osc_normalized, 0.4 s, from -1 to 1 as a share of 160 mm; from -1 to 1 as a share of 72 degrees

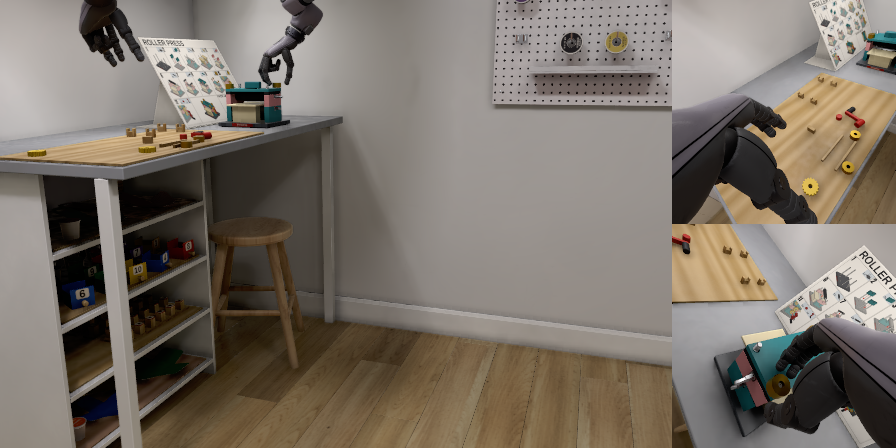R 363 -501 937, 0 -2 -100, 68 74 -1, 39, tips 15 20 124, 23 74 126, 5 73 125, -11 40 66, -27 38 59. L 159 199 1010, -12 -41 -91, -98 22 3, 96, tips 15 10 124, 26 -104 125, 5 -104 126, -11 -40 66, -27 -38 59. Base. Camera -1015 1070 998, 58 -78 -24, -81 -59 -1

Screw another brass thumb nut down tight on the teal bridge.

[-0.001, -0.003, -0.012, 0.002, -0.001, 0.694, 0.31, 0.000, 0.021, 0.000, -0.006, -0.027, 0.001, 0.000, -0.018, -0.001, 0.000, 0.000, 0.000, 0.000, 0.000, 0.000, 0.000, 0.000, 0.000, 0.000, 0.000, 0.000, -1.00, 0.000, 0.000, 0.000, 0.000, 0.000, 0.000, 0.000, 0.000, 0.000, 0.000, 0.000, 0.000, 0.000, 0.000, 0.000, 0.000, 0.000, 0.000]
